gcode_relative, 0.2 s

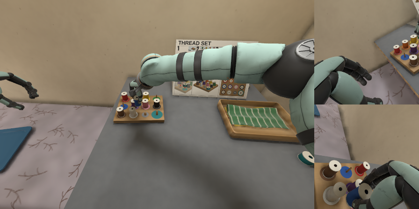R 617 88 115, 1 5 -100, 79 61 4, 23, tips 13 20 105, 18 56 105, 3 56 105. L 477 367 231, 0 -33 -94, -100 -3 1, 36, tips 13 -15 104, 18 -64 105, 3 -64 105. Base. Head 0 28. Camera 225 2 454, 73 0 -69, 0 -100 0

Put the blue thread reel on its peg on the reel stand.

T1 G91 G1 X15.9 Y33.2 Z-0.6 A0.4 B-0.4 C-1.1 S8.3
T2 G91 G1 X0.0 Y0.0 Z0.0 A0.0 B0.0 C0.0 S36.8
